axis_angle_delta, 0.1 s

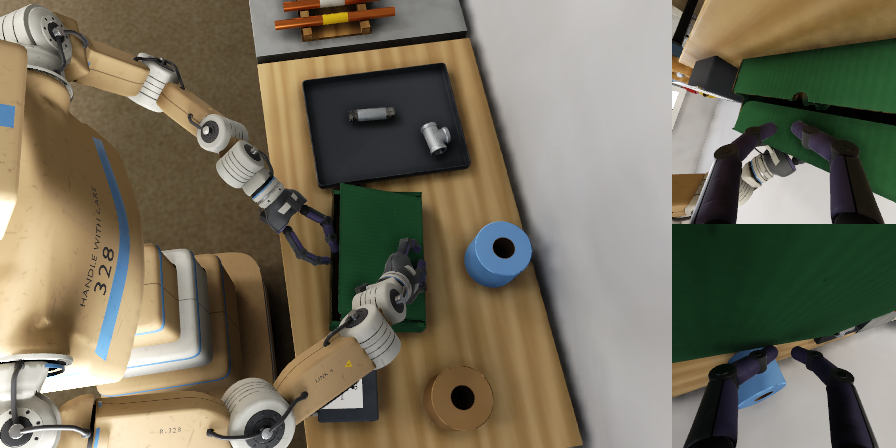R 612 -42 91, 48 50 -72, -21 86 46, 14, tips 0 -15 145, 0 16 147. L 439 -9 106, 60 -68 -43, 62 73 -30, 16, tips 0 17 146, 0 -16 147. Base. Camera 393 -334 1181, 6 33 -94, 99 -15 1

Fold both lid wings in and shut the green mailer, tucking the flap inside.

right position: -0.3 0.1 -0.4; rotation: 0.11 0.93 0.34 0.6; gripper: 1.8; thumb: 0.0 -0.3 0.1; index: 0.0 0.0 0.1
left position: 0.3 -0.1 0.0; rotation: -0.14 -0.99 0.04 0.4; gripper: 2.1; thumb: 0.0 0.5 0.2; index: 0.0 -0.1 0.0
base: 0.0 0.0 0.0
